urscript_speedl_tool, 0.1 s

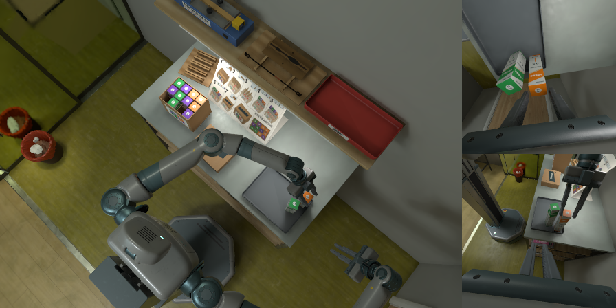R 351 1461 16, -44 82 37, 65 0 76, 16. L 275 1548 238, 37 87 -34, 68 0 74, 54. Base. Camera 1723, -5 96 28, 100 5 0

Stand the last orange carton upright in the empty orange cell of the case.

speedl(in_tool([0.000, 0.000, 0.000, 0.00, 0.00, 0.00]), a=5) # right
rq_move(223) # right
speedl(in_tool([0.005, -0.001, 0.003, 0.00, 0.00, 0.00]), a=5) # left
rq_move(180) # left
set_base([0.000, 0.000, 0.00])
